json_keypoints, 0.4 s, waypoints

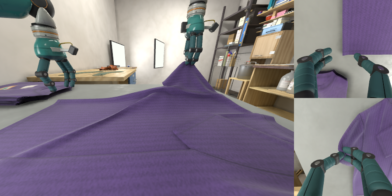R 613 -173 153, 0 0 -100, -100 -1 0, 0, tips 0 -5 142, 12 7 144, -12 7 144. L 545 314 71, 0 0 -100, -100 -1 0, 55, tips 0 37 145, 12 -36 146, -12 -35 147. Base. Head 0 20. Camera 189 0 150, 94 0 -34, 0 -100 0
{"right": {"points": [613.0, -172.4, 272.6, 623.3, -172.8, 152.6, 603.3, -173.0, 152.6], "thumb": [0.0, -4.6, 141.7], "index": [11.5, 7.0, 144.1], "middle": [-11.5, 7.2, 144.0]}, "left": {"points": [545.1, 314.1, 191.5, 507.3, 313.7, 71.6, 582.4, 314.3, 71.4], "thumb": [0.0, 36.5, 145.3], "index": [11.5, -35.9, 146.5], "middle": [-11.5, -35.5, 146.6]}, "base": [0.0, 0.0, 0.000], "head": [-0.001, 0.349]}

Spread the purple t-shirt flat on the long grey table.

{"right": {"points": [613.2, -172.5, 272.5, 623.4, -172.9, 152.5, 603.4, -173.1, 152.5], "thumb": [0.0, 17.7, 126.8], "index": [11.5, -13.1, 133.3], "middle": [-11.5, -13.0, 133.2]}, "left": {"points": [543.1, 314.1, 176.7, 514.4, 313.9, 56.8, 571.4, 314.4, 56.7], "thumb": [0.0, 23.6, 144.1], "index": [11.5, -24.9, 145.4], "middle": [-11.5, -24.5, 145.5]}, "head": [0.000, 0.349]}
